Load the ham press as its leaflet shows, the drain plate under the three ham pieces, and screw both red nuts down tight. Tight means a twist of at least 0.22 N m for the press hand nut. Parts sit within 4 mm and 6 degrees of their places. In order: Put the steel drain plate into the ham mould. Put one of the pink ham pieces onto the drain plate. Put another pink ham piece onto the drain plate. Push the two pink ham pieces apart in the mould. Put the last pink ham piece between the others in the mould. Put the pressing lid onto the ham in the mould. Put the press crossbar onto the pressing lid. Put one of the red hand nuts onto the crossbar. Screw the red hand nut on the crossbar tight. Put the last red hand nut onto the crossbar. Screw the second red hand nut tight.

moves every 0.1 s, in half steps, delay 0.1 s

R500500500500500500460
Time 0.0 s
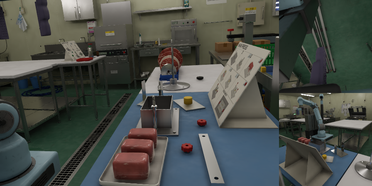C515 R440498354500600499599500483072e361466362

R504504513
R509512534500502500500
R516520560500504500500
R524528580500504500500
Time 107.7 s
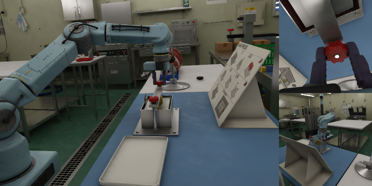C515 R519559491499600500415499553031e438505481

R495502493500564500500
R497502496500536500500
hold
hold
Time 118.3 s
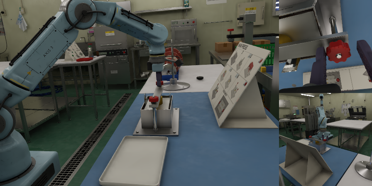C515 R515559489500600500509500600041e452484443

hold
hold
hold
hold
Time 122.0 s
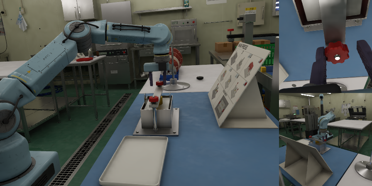C515 R520560492500600500400500508045e440502478

R506500501500494500500
R512498504500482500500
R509498509500448500500
R499500515500412500500
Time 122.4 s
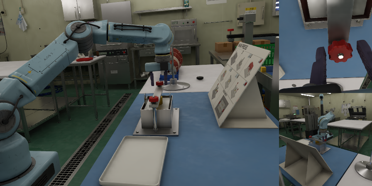C515 R521560493500600500401500489045e442502476

R493500519500396500500
R492498516500396500500
R488498514500396500500
R485500512500394500500
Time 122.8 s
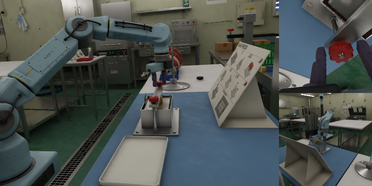C515 R519560497500600500439500421045e443497471

R482500509500394500500e494478486
R480500503500396500500
R479500501500396500500
R482500495500396500500
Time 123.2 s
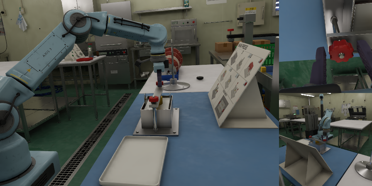C515 R515560498499600500515500401045e442491467

R483498493500394500500
R482498491500394500500
R484500487500394500500
R488500485501396498500
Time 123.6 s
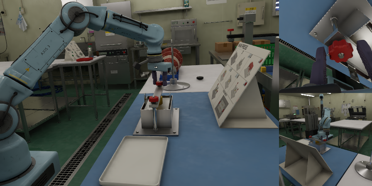C515 R511560496499600500582501443045e442486460

R494500481501396498500
R497500480500396500500
R501500480500396500500
R503500481500396500500
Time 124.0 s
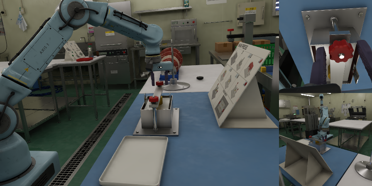C515 R510559492500600500598500520045e444482452

R507500481500396500500
R511500483500394500500
R514500487500394500500
R516500490500398500500
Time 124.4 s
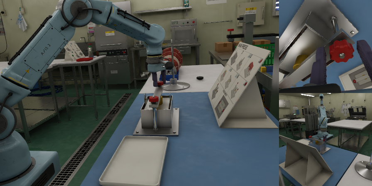C515 R513559489500600500554500584045e449482445

R516500499500416500500
R512500506500436500478
R507500508500464500500
hold
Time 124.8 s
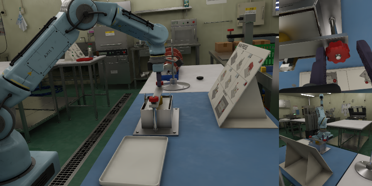C515 R515559489500600500508500600036e453484442

hold
hold
hold
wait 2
R495500502500546500500
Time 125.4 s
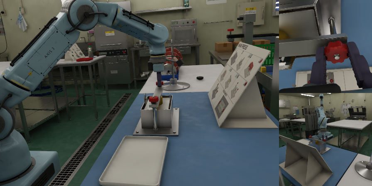C515 R515559489500600500507500600031e453484443

R489500503500592500500
R487500507500606500500e474492529
R489500508500606500500e474494532
R492500511500606500500e477498531
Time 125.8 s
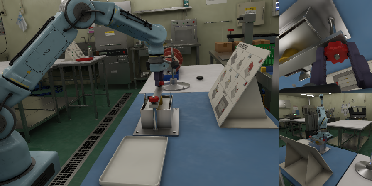C515 R513559490500600500566500575031e448483448

R494500512500606500500e480502530
R498500512500608500500
R500500513500606500500
R502500513500606500500
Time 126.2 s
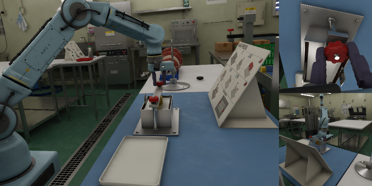C515 R512560493499600500600501504031e444484455

R505500512500608500500
R508500511500606500500
R509500509500606500500
R511500508500606500500
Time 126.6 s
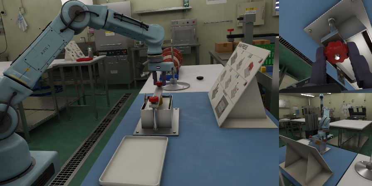C515 R513560496500600500571501429031e442487462

R513500505500606500500
R512500502500608500500
R513500500500606500500
R513502496500606500500
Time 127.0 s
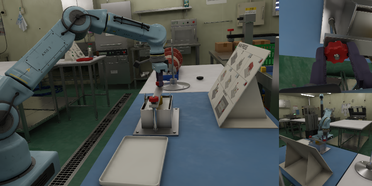C515 R516560497500600500497500400031e442492468

R513502493500606500500e496528529
R511502492500606500500
R510502489500606500500
R506502488500606500500
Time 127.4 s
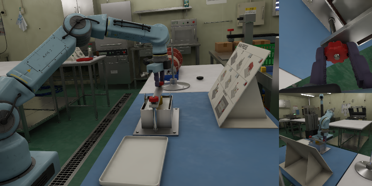C515 R519560495500600500425500434031e441498474

R505502487500602500500
R501502489500586500500
R500502491500564500500
R500502496500534500500
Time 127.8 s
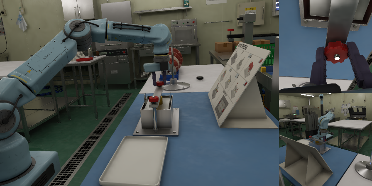C515 R519560493500600500400500498031e440501477

hold
R500502500500502500500
hold
R500502500500500500514
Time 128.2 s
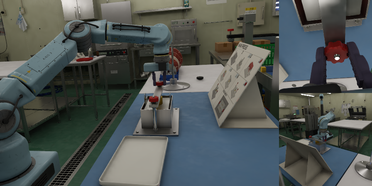C515 R519560493500600500400500508031e440502478

hold
hold
hold
R500500500
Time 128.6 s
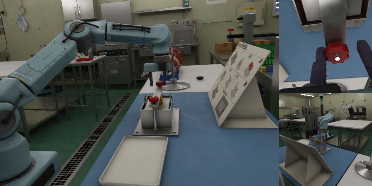C515 R520560492500600500400500508045e440502478

R506498501500494500500
R510498503500482500500
R507500508500448500500
R501500516500412500500
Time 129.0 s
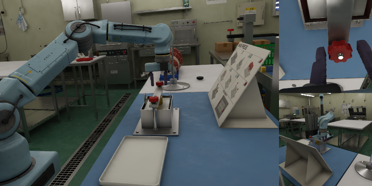C515 R521560493500600500401500488045e442501476

R495498518500398500500e504484484
R492498516500396500500
R485500515500394500500
R483500511500396500500
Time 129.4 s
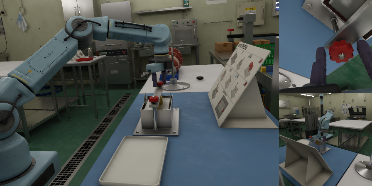C515 R519560497500600500439500421045e442497472

R482500509500396500500
R482500504500394500500
R481498501500394500500
R481498497500396500500
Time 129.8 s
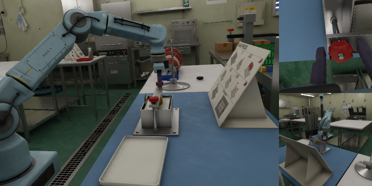C515 R515560498500600501516501401045e442491466

R481500493498396499500
R483500489498394499500
R486500488500394500500
R488500485500396500500
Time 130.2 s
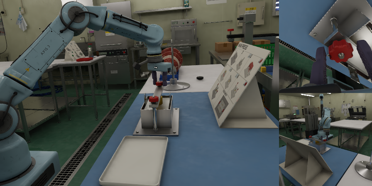C515 R511560496500600500582500443045e442486459

R492500480500396500500e504482471
R497500480500396500500
R501500480500394500500
R503498481500394500500
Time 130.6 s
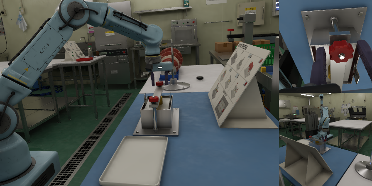C515 R510560492500600500598500520045e444482452

R507500481500396500500
R511500483500396500500
R516500486500394500500
R516500490500396500500
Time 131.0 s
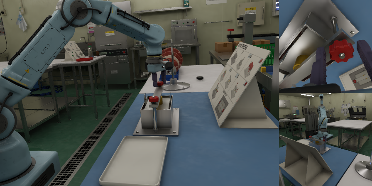C515 R513560489500600500554500584045e449482445

R514500498500414500500
R511500508500438500477
R507502508500466500500
hold
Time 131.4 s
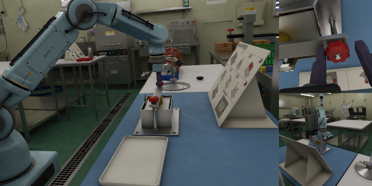C515 R515560489500600500508500600031e452484443

hold
hold
hold
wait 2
R495498502500544500500
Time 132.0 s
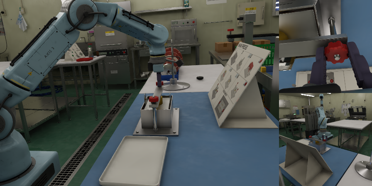C515 R515560489500600500508500600031e452484443

R489500503502588501500
R488500505502602501500
R489500508500604500500
R493500510500604500500
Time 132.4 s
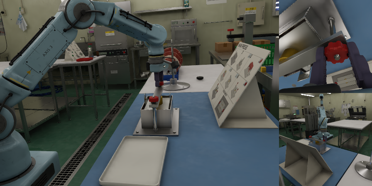C515 R513560490500600500564500577031e448483448

R494500511500604500500
R496500512500602500500
R498500512500604500500
R502500513500606500500
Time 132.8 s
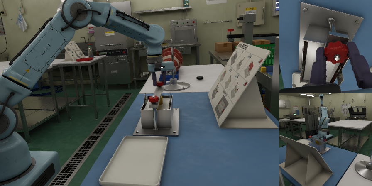C515 R512560493500600500600500508031e445484454

R504500513500606500500e485514537
R506500510500602500500e485516537
R509500509500602500500
R510500507500604500500
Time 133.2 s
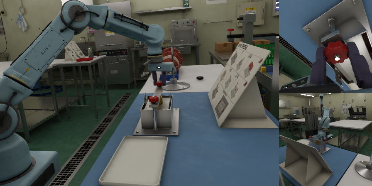C515 R513560496499600500576501434031e442487462

R511500506500604500500
R512500502500602500500
R513500500500604500500
R513500498500604500500
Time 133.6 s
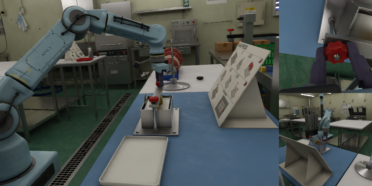C515 R516560497500600500506500400031e442492468

R512500495500602500500
R511500492500604500500
R509500491500602500500
R508500489500604500500
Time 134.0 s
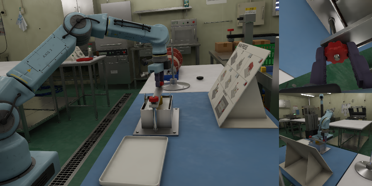C515 R518560496500600500433500426031e441497473

R506500488500602500500
R503500486500604500500e491526527
R500500487500604500500
R498500487500604500500
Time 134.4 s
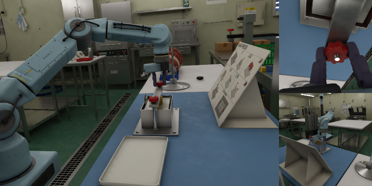C515 R519560493500600500400500495031e440502478

R496500487500604500500
R493500487500602500500
R492500489500604500500
R489500492500604500500
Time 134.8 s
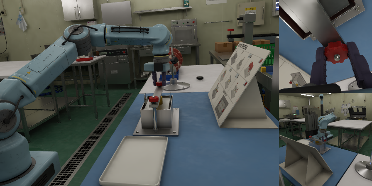C515 R518560490499600500427500568031e437507483

R489500494500600500500e487536529
R490500497500584500500e491536527
R492500498500564500500
R496500500500538500500
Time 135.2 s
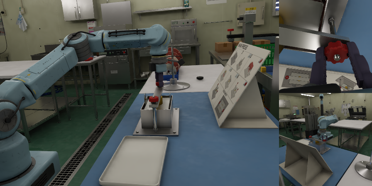C515 R516561489499600500484500599031e435514488

R498500499
hold
hold
R500500500500504500511
